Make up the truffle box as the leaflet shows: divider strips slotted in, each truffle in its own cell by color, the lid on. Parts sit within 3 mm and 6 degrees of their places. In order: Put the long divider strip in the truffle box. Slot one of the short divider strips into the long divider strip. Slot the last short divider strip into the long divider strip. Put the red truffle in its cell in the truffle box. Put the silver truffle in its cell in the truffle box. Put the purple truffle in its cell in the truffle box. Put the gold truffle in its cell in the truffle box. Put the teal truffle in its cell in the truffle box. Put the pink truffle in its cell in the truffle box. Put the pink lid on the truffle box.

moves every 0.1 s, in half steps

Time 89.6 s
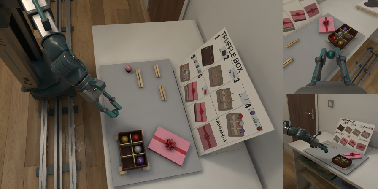C561 R491681331570558457448500415027e437644379

R554504366500508500500
R551510374500508500500
R547518381499508499500
R539536401
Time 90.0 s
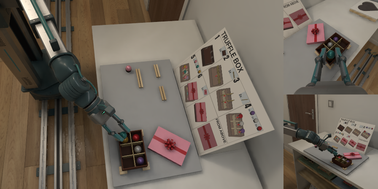C561 R499682311568558455444500417027e447646360

R531552423500506500500
R518558452
R508552475500502500500
R502534491
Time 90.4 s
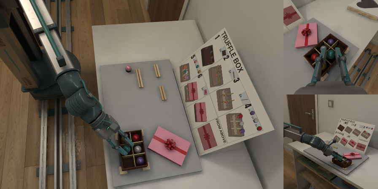C561 R502691303567558454443500418027e451653351

hold
hold
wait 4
R500500500500500500504
hold
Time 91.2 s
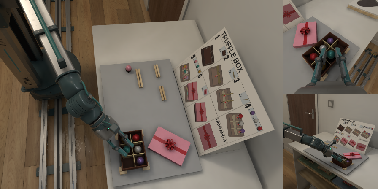C561 R502692303567558453443500418027e451655351

hold
hold
hold
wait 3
R501488501
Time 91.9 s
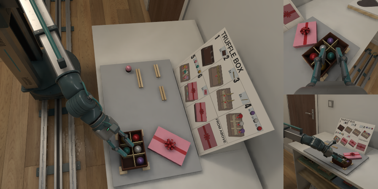C561 R502692303567558453443500418031e451655350

R499476507500500500505
R501460533500496500500
R500454564500492500504
R499456598500488500500
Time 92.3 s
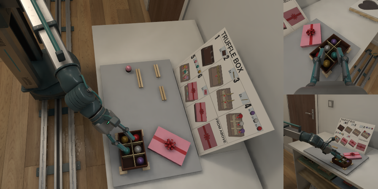C561 R502687309568558455445500417035e451651354

R497466621500486500500
R498476632500484500500
R498484638500484500504
R498490640500482500500
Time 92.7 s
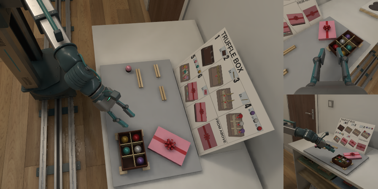C561 R502682330572558461452500412037e448646370

R497494642500482500506
R498496640500482500500
R498498640500482500500
R498500638500482500500
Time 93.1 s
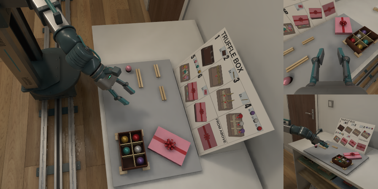C561 R502682352575558468461500408041e445645388

R497502636501484499504
R497504633501484499500
R498506629500484500500
R498508626500484500500
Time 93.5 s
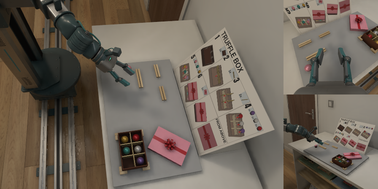C561 R501683374578558474469500405045e442646405

R499510622500484500503
R497516615500486500500
R499520603500486500500
R499526579
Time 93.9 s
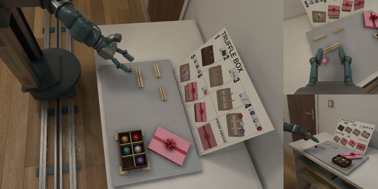C561 R501685392579557480476499403048e439647419

R499524552501492499500
R499518528
hold
hold
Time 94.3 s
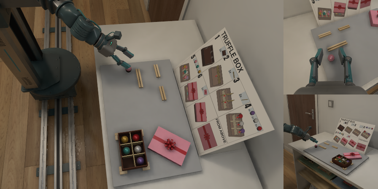C561 R501688397580557482479500402048e438650424

hold
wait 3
R500510500500500500503
R500522500500500500492
R499538499
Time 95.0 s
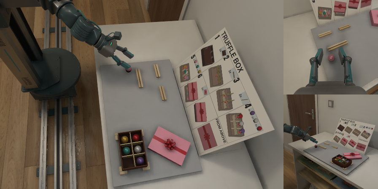C561 R501689397580557483479500402048e438651424

R499550499500500500489
R499550499
R500540500
R499526501
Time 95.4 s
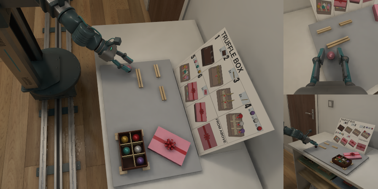C561 R501697397580557483479500402037e438657423

hold
hold
R500502500501500501489
hold
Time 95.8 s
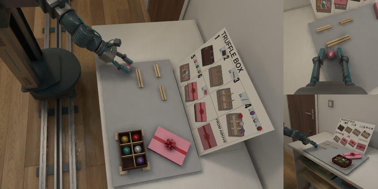C561 R501698397580557483479500402036e438658423

hold
hold
hold
hold
R500486500
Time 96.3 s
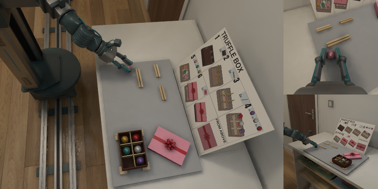C561 R501698397580557483479501402027e439658423

R500470497
R501440487500502500500
R501418472499504499500
R502410440499506499500
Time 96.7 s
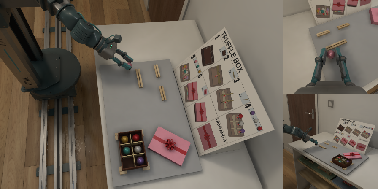C561 R501689394580557482478500403027e439652422

R503416409500510500500
R506436382500512500500
R505456368500514500500
R504474359499516499500
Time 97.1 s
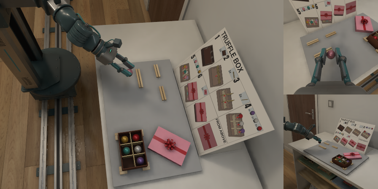C561 R502679376578558477471500404027e441643410

R504486357499516499500
R506494355500516500500
R504498354500516500500
R504500354500516500500
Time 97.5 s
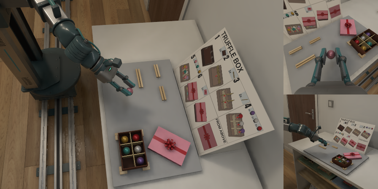C561 R502677353576557470463501407027e444642392

R504500354499516501500
R504500354499516501500
R506500355500516500500
R506500355499516499500
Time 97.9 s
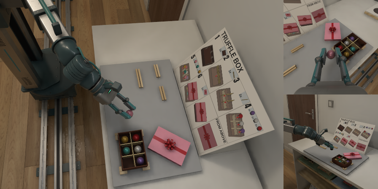C561 R503678329573558464456500410027e447642373

R504500357499516499500
R503504361500516500500
R502510365500516500500
R505520374500516500500
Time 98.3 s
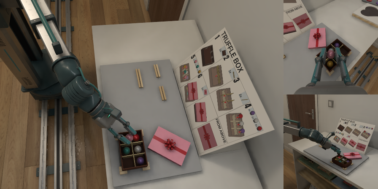C561 R503678307570558458448501415027e451643355

R503530385499514501500
R503548412499510501500
R502564440
R501564469500504500500
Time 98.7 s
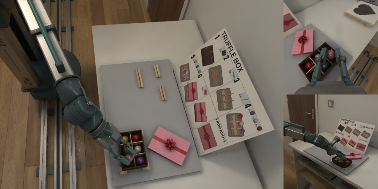C561 R504686293567558454444500417027e453649342

R499556486
R498534496
hold
hold
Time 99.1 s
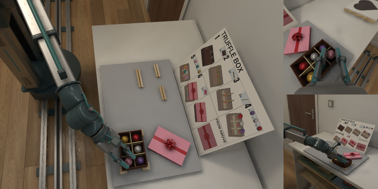C561 R504692292567558453443500418027e454655340

R500502500
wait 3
R500500500500500500504
hold
hold
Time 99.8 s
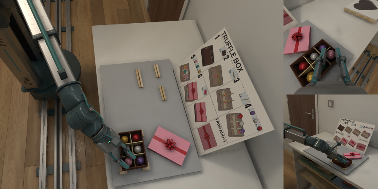C561 R504692292567558453443500418029e454655340

hold
hold
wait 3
R500488500
R504476501499496499504
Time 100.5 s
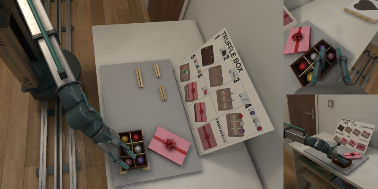C561 R504691292567558453443500418031e454655340

R522456509499482499500
R542446516499464499510
R564448525499444499500
R578458529500430497506
